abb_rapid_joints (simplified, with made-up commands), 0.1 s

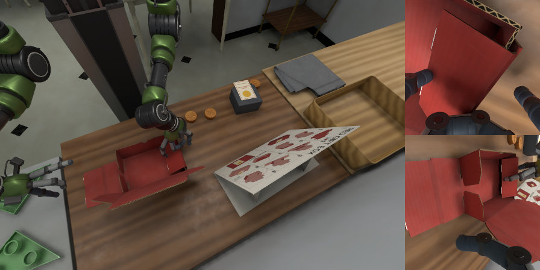R joints 26 -5 102 9 -101 -111, 401 -248 152, 4 77 -64, 4 64 77, 126, tips 0 -104 126, 12 104 128, -12 -11 130. L joints -28 -8 94 -30 -100 -43, 405 114 58, 24 -9 -97, -26 95 -16, 55, tips 0 58 145, 12 -53 146, -12 24 96. Torso joints 760. Base. Camera 700 57 736, -41 23 -88, 43 90 3
T_ROB_R: MoveAbsJ [26.0,-5.0,102.1,9.4,-101.0,-111.5], v10, fine, tool0;
T_ROB_R: g_MoveTo 126.1;
T_ROB_R: Set_thumb [0.0,-104.1,126.1];
T_ROB_R: Set_index [11.5,103.7,127.8];
T_ROB_R: Set_middle [-11.5,-10.8,129.9];
T_ROB_L: MoveAbsJ [-27.9,-7.7,93.9,-29.6,-100.4,-43.4], v10, fine, tool0;
T_ROB_L: g_MoveTo 54.6;
T_ROB_L: Set_thumb [0.0,57.6,144.8];
T_ROB_L: Set_index [11.5,-52.6,146.5];
T_ROB_L: Set_middle [-11.5,24.4,95.7];
Set_torso [760.2];
Set_base [0.0,0.0,0.0];

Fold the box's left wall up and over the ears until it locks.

T_ROB_R: MoveAbsJ [26.0,-5.0,102.0,9.4,-101.0,-111.4], v10, fine, tool0;
T_ROB_R: Set_thumb [0.0,-104.2,126.0];
T_ROB_R: Set_index [11.5,103.5,128.0];
T_ROB_R: Set_middle [-11.5,-10.5,129.8];
T_ROB_L: MoveAbsJ [-22.7,-9.2,95.6,-23.2,-95.6,-47.4], v300, fine, tool0;
T_ROB_L: g_MoveTo 56.6;
T_ROB_L: Set_thumb [0.0,57.7,144.7];
T_ROB_L: Set_index [11.5,-54.4,146.7];
T_ROB_L: Set_middle [-11.5,22.6,97.1];
